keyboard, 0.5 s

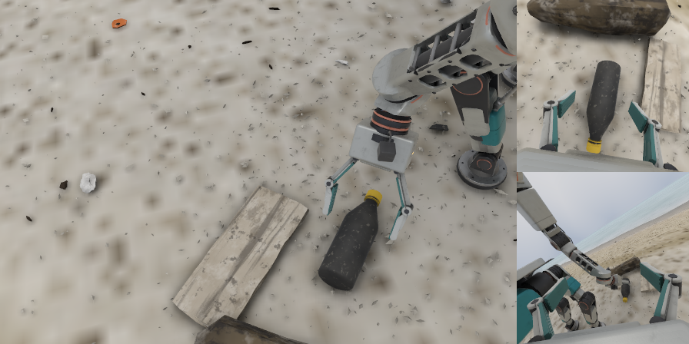R 155 412 879, -14 7 -99, -93 33 15, 144. L 129 784 473, -24 85 -48, -89 0 46, 114. Camera 864, -6 80 60, 100 7 0

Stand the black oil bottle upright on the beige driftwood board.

L> a1 f27 x27
